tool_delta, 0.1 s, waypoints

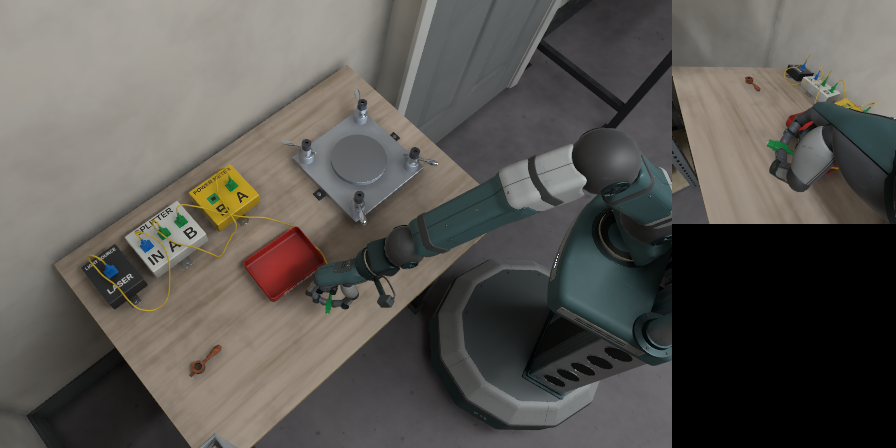R 53 1130 342, -8 94 -34, -96 1 27, 1, tips 18 35 106, 20 57 108, 7 44 63. Base. Camera 1199, 6 91 42, 100 -6 0

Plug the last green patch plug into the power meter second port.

R485558459471453434499t501512494i501487492m500500500 B500500500
